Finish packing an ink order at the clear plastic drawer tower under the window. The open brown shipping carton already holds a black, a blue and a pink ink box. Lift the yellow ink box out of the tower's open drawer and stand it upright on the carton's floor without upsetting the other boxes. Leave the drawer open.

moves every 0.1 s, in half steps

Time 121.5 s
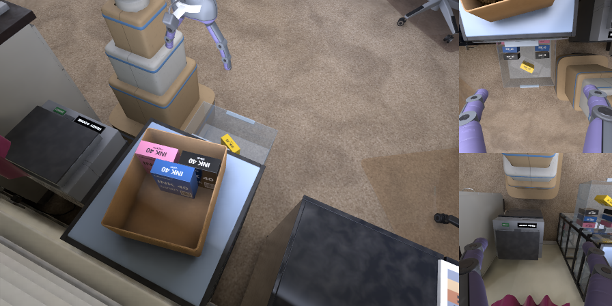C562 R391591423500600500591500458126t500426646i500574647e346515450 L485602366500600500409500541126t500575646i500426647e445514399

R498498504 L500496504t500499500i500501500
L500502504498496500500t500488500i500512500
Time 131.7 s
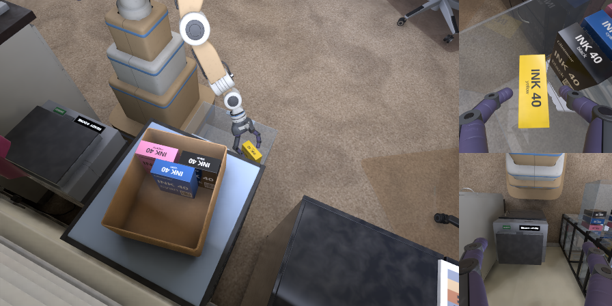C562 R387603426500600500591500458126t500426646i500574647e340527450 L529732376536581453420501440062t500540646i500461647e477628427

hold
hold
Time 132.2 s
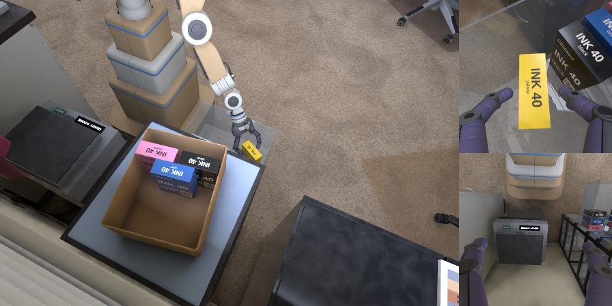C562 R387603426500600500591500458126t500426646i500574647e340527450 L530732376535581453419501441059t500538646i500462647e478628427

Lt500495500i500505500
Lt500499500i500502500
Lt500495499i500508499
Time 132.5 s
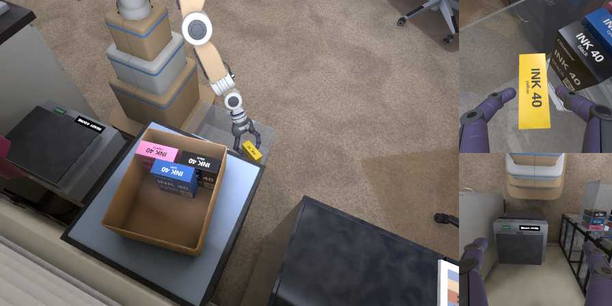C562 R387603426500600500591500458126t500426646i500574647e340527450 L530732376535581453419501441053t500535646i500465647e478628427

Lt500498500i500503500
Lt500494499i500509498
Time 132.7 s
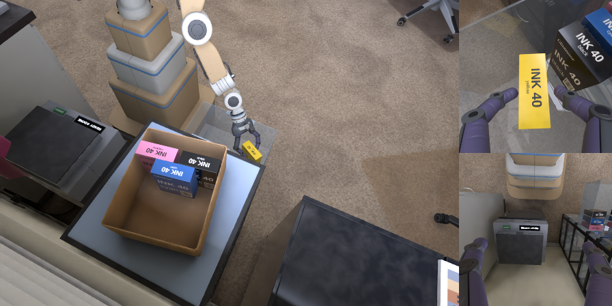C562 R387603426500600500591500458126t500426646i500574647e340527450 L530732376535581453419501441046t500533645i500469646e478628427

Lt500500501i500498501
Lt500496501i500504501
Lt500496501i500503501
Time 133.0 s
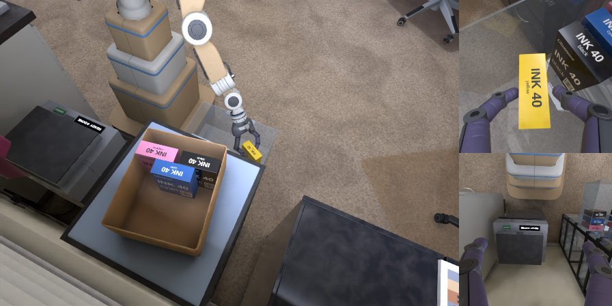C562 R387603426500600500591500458126t500426646i500574647e340527450 L530732376535581453419501441044t500531646i500470647e478628427

Lt500495500
Lt500498500i500501500
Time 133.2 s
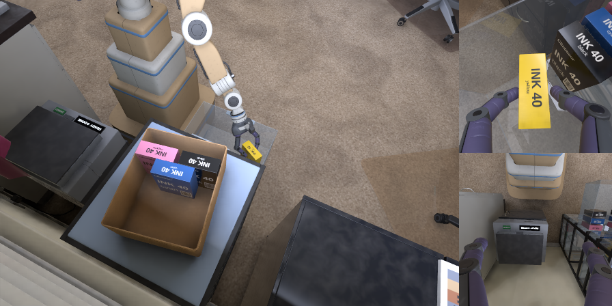C562 R387603426500600500591500458126t500426646i500574647e340527450 L530732376535581453419501441037t500527646i500473647e478628427

Lt500496499i500506499
Lt500499500i500501500
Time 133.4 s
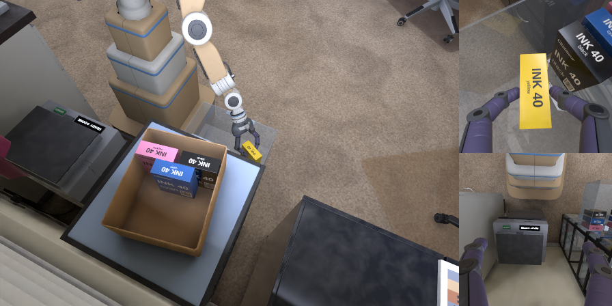C562 R387603426500600500591500458126t500426646i500574647e340527450 L530732376535581453419501441036t500527646i500474647e478628427

Lt500495499i500507498
Lt500492498i500512497
Lt500489497i500516495
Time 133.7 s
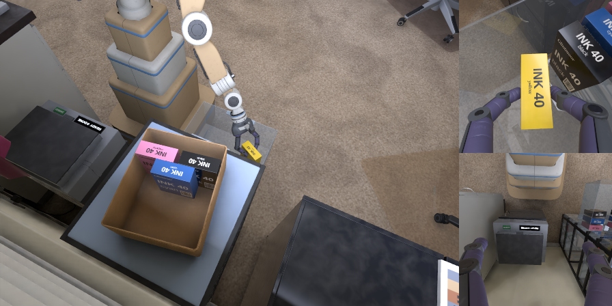C562 R387603426500600500591500458126t500426646i500574647e340527450 L529732376535581453419501441030t500524646i500477646e478628427

Li500514496
Li500512496
Lt500493498i500510497
Lt500494498i500508498
Lt500495499i500506499
Lt500496499
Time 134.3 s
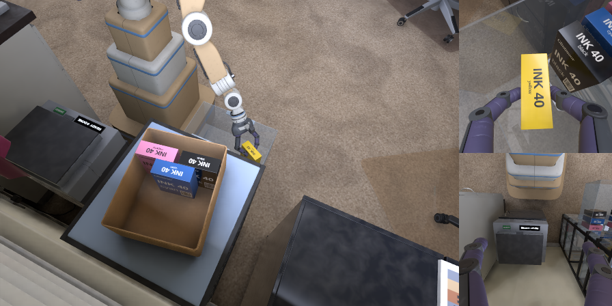C562 R387603426500600500591500458126t500426646i500574647e340527450 L530732376535581453419501441030t500524646i500477646e478628427

L498492502t500493498i500510497
L498484502t500489497i500516495
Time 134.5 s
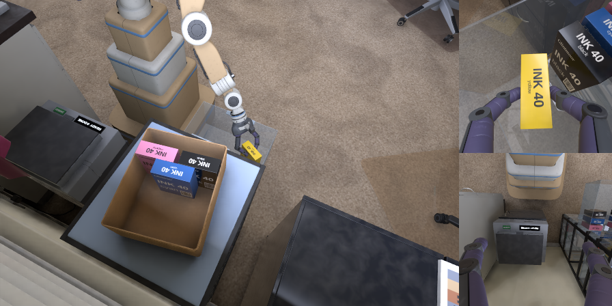C562 R387603426500600500591500458126t500426646i500574647e340527450 L530732376535581453419501441030t500524646i500477647e477628427

L498476502500502502500
L498470502500506502500i500517495
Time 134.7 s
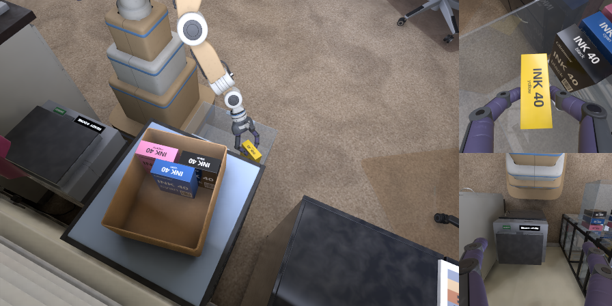C562 R387603426500600500591500458126t500426646i500574647e340527450 L529730376534581453419500441029t500523646i500477646e474628426

L498464502502510500500
L500460502502512500500
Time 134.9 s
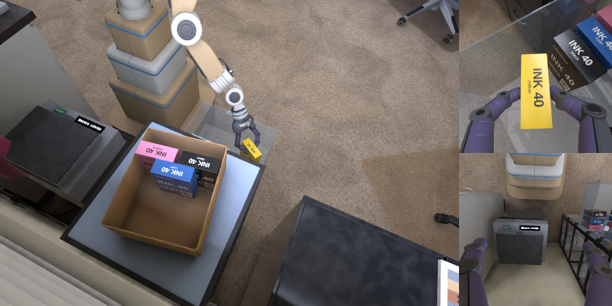C562 R387603426500600500591500458126t500426646i500574647e340527450 L529726376532582452417500444029t500523646i500477646e470628425

L500458502502516502500e475494490
L500458504504520502500e481494492
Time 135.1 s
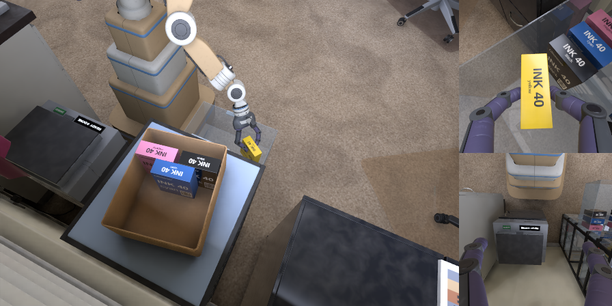C562 R386603426500600500591500458126t500426646i500574647e340527450 L529722376529582451414500449029t500523646i500477646e467627424

L500454502504522500500
L502450502502524500500
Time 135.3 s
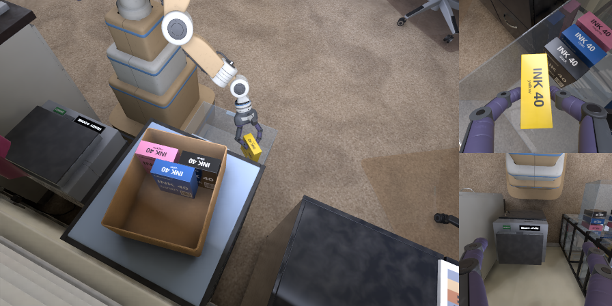C562 R387603426500600500591500458126t500426646i500574647e340527450 L529717376524583450410500457029t500523646i500477647e464626424

L504442502502528502500
L502436502502530502500
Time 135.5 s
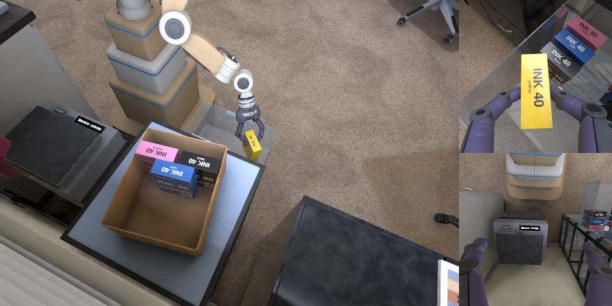C562 R387603426500600500591500458126t500426646i500574647e340527450 L529711377519584449406500466029t500523646i500477647e463627424

L500424498500532500500
L500414494500534500500
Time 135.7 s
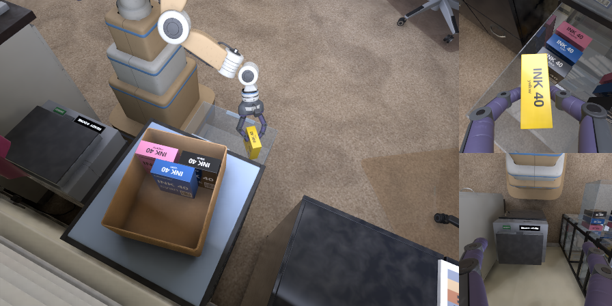C562 R387603426500600500591500458126t500426646i500574647e340527450 L529704376512584447403500477029t500523646i500477647e462626424

L499404486500532500500i500515495
L500400478500528500500
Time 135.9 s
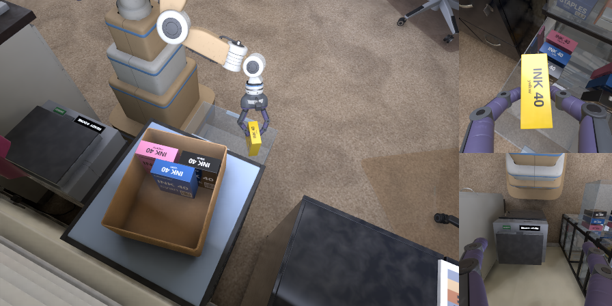C562 R387603426500600500591500458126t500426646i500574647e340527450 L529694375506584447401501490029t500523646i500477647e462626423

L502394472498524502500
L506392470498518502500
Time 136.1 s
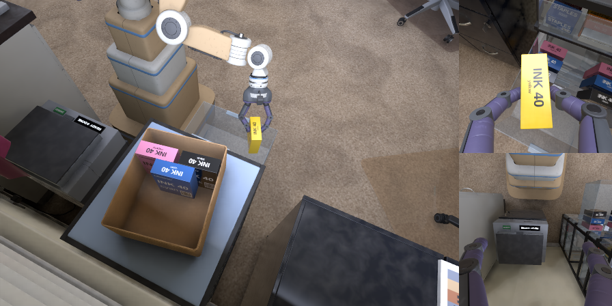C562 R387603426500600500591500458126t500426646i500574647e340527450 L529682372501584446400500499029t500523646i500477647e463624420

L511394467498514502500
L513396465498512500500
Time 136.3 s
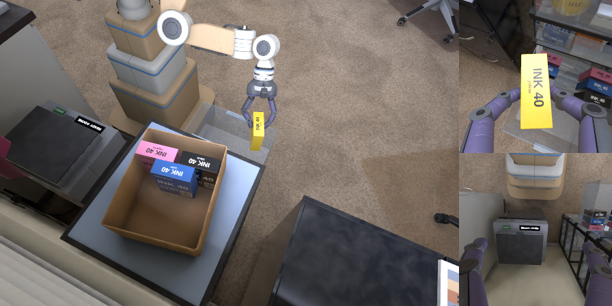C562 R387603426500600500591500458126t500426646i500574647e340527450 L529671368498584446400500504029t500523646i500477647e465623417

L515398463496506500500
L517398459496500502500
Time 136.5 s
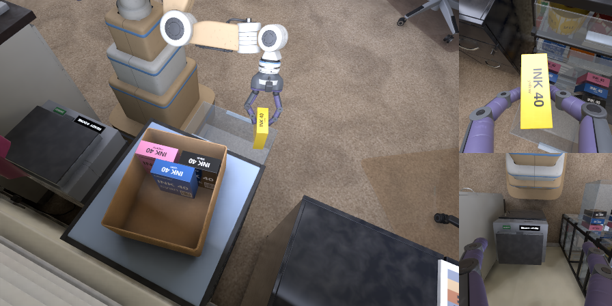C562 R387603426500600500591500458126t500426646i500574647e340527450 L531660364497584445400501507029t500523646i500477647e469621414

L518402455496496502500
L520406451496494502500
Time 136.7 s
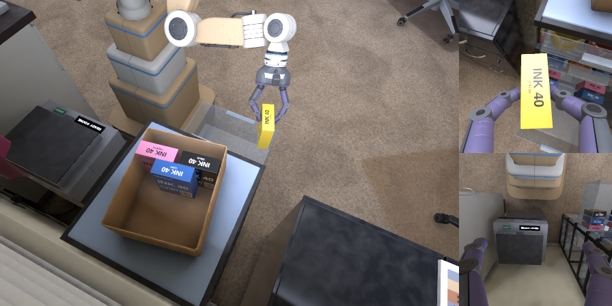C562 R387603426500600500591500458126t500426646i500574647e340527450 L533650359498583444400500505029t500523646i500477647e473620412

L516406447494492502500
L509410443494492500500
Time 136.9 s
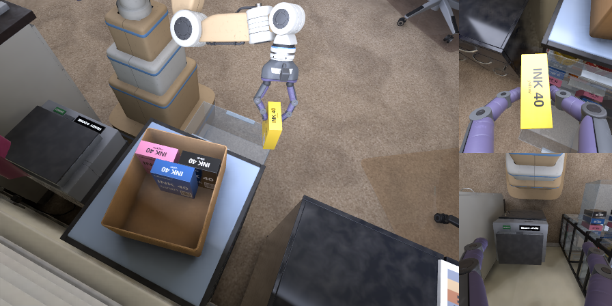C562 R387603426500600500591500458126t500426646i500574647e340527450 L535640353499582443400500502029t500523646i500477647e478617409

L499414436494496500500
L485420433494500500500
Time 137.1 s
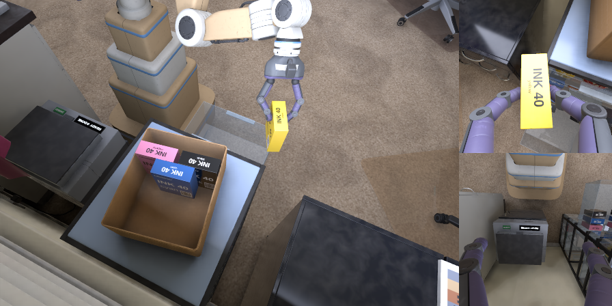C562 R387603426500600500591500458126t500426646i500574647e340527450 L535630345500581442400500500029t500523646i500477647e482614406

L471426431494502502500
L460428429494506502500
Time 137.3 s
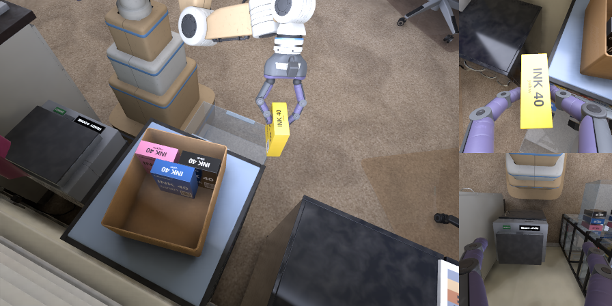C562 R387603426500600500591500458126t500426646i500574647e340527450 L532622337500581441400500501029t500523646i500477647e484611403

L453432434496508500500
L447432436496508500500
